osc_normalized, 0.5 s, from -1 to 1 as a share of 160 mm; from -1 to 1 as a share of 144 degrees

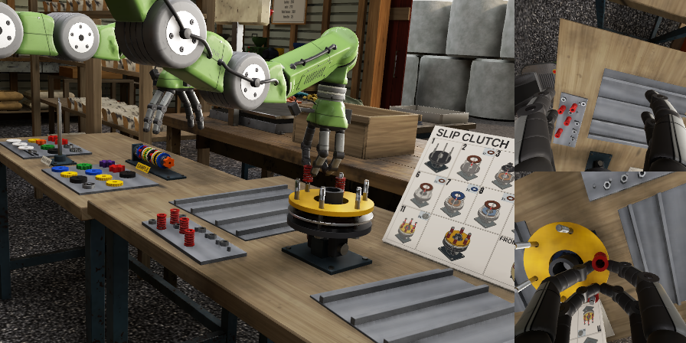R 600 -281 995, -8 5 -100, 61 79 -1, 13, tips 18 -14 146, 18 15 146, -18 6 143, -18 -7 143. L 619 142 1034, 0 0 -100, 99 -13 0, 126, tips 19 74 147, 18 -74 147, -18 -74 146, -18 74 147. Base. Camera -482 -799 1250, 83 52 -22, 54 -84 6

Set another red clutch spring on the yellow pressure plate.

[-0.003, -0.001, -0.135, 0.000, 0.000, 0.000, 1.00, 0.000, 0.000, 0.000, 0.000, 0.000, 0.000, 0.000, 0.000, 0.000, 0.000, 0.000, 0.000, 0.000, 0.000, 0.000, 0.000, 0.000, 0.000, -1.00, 0.000, 0.000, 0.000, 0.000, 0.000, 0.000, 0.000, 0.000, 0.000, 0.000, 0.000, 0.000, 0.000, 0.000, 0.000]
